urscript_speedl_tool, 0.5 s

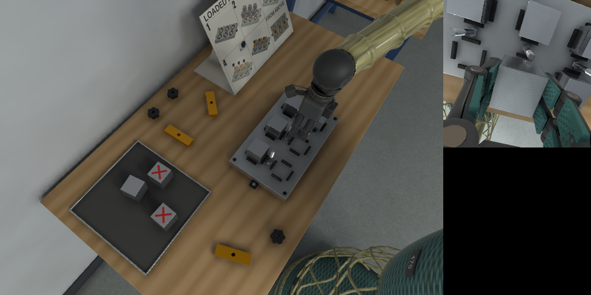R 255 728 462, -1 100 1, 59 0 81, 50. Base. Camera 855, 2 88 47, 100 -2 0

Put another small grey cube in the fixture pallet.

speedl(in_tool([-0.020, 0.022, 0.108, 0.01, 0.00, 0.01]), a=5)
rq_move(169)
set_base([0.000, 0.000, 0.000])
